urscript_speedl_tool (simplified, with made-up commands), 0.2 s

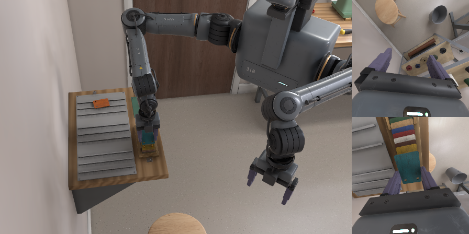R -59 1254 1118, 1 100 0, 98 -1 18, 53. L 299 918 640, 0 100 0, 83 0 -56, 94. Base. Camera 1331, 3 71 70, 100 -5 0

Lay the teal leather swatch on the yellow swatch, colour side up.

right: speedl(in_tool([0.000, 0.000, 0.025, 0.00, 0.00, 0.00]), a=5)
right: rq_move(121)
left: speedl(in_tool([0.000, 0.000, 0.000, 0.00, 0.00, 0.00]), a=5)
left: rq_move(0)
set_base([0.000, 0.000, 0.00])
